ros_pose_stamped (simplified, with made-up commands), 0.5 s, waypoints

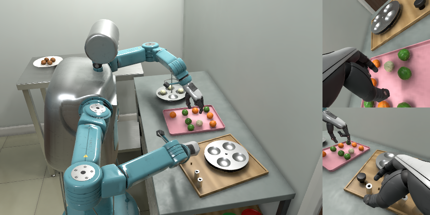R 408 -277 80, -16 59 -79, 97 25 0, 26, tips 15 18 124, 15 76 126, 6 43 75. L 543 31 72, 11 10 -99, -62 78 1, 32, tips 15 -15 124, 15 -79 126, 6 -44 74. Base. Camera 211 -1045 793, 13 83 -54, 99 -16 -2
right_pose: {position: {x: 0.4081, y: -0.2773, z: 0.0805}, orientation: {x: -0.578, y: -0.749, z: -0.196, w: 0.259}}
right_gripper: {position: 0.0262}
right_thumb: {thumb_x: 0.0153, thumb_y: 0.0184, thumb_z: 0.1242}
right_index: {index_x: 0.0152, index_y: 0.0757, index_z: 0.1255}
right_middle: {middle_x: 0.0060, middle_y: 0.0434, middle_z: 0.0746}
left_pose: {position: {x: 0.5431, y: 0.0306, z: 0.0715}, orientation: {x: -0.327, y: 0.942, z: 0.027, w: 0.069}}
left_gripper: {position: 0.0315}
left_thumb: {thumb_x: 0.0146, thumb_y: -0.0148, thumb_z: 0.1243}
left_index: {index_x: 0.0146, index_y: -0.0790, index_z: 0.1257}
left_middle: {middle_x: 0.0064, middle_y: -0.0436, middle_z: 0.0742}
base: {forward: 0.0000, left: 0.0000, turn_left: 0.000}

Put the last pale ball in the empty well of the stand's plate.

right_pose: {position: {x: 0.4079, y: -0.2772, z: 0.0804}, orientation: {x: -0.578, y: -0.749, z: -0.197, w: 0.259}}
right_gripper: {position: 0.0260}
right_thumb: {thumb_x: 0.0158, thumb_y: 0.0184, thumb_z: 0.1242}
right_index: {index_x: 0.0151, index_y: 0.0753, index_z: 0.1255}
right_middle: {middle_x: 0.0060, middle_y: 0.0434, middle_z: 0.0747}
left_pose: {position: {x: 0.5437, y: -0.0134, z: 0.0690}, orientation: {x: -0.341, y: 0.936, z: 0.031, w: 0.082}}
left_thumb: {thumb_x: 0.0148, thumb_y: -0.0141, thumb_z: 0.1243}
left_index: {index_x: 0.0146, index_y: -0.0795, index_z: 0.1257}
left_middle: {middle_x: 0.0057, middle_y: -0.0435, middle_z: 0.0742}
